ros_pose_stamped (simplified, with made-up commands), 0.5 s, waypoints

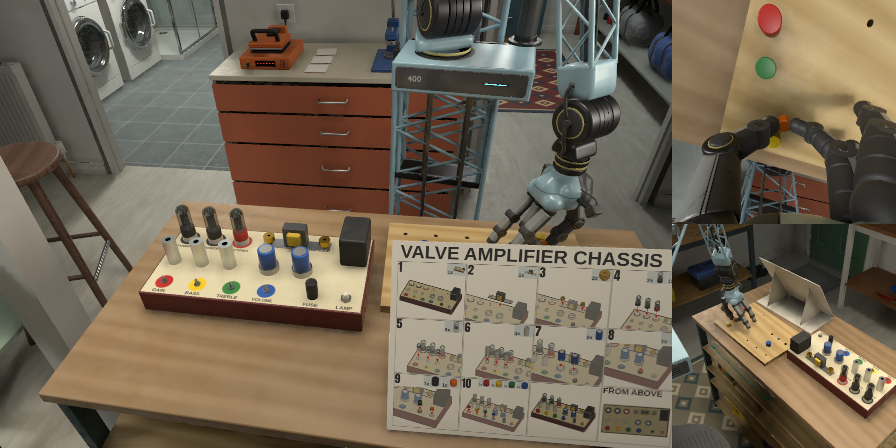R 503 303 56, 3 -3 -100, 50 -87 4, 11, tips 0 -18 175, 30 99 175, 0 17 177, -30 102 174. Base. Camera 1363 160 708, -74 -29 -61, -33 94 -5
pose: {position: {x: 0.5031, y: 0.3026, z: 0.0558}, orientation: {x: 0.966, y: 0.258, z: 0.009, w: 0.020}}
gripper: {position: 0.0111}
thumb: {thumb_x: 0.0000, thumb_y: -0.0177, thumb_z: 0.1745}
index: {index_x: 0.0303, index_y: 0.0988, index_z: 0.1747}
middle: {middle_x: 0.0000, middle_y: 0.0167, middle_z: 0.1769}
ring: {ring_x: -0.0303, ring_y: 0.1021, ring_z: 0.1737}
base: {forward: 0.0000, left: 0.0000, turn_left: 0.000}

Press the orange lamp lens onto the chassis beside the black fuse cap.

pose: {position: {x: 0.5536, y: 0.2106, z: 0.0784}, orientation: {x: 0.940, y: 0.340, z: 0.007, w: 0.019}}
gripper: {position: 0.0000}
thumb: {thumb_x: 0.0000, thumb_y: 0.0106, thumb_z: 0.1599}
index: {index_x: 0.0303, index_y: 0.0940, index_z: 0.1760}
middle: {middle_x: 0.0000, middle_y: -0.0269, middle_z: 0.1505}
ring: {ring_x: -0.0303, ring_y: 0.0965, ring_z: 0.1754}
base: {forward: -0.0002, left: 0.0000, turn_left: 0.000}
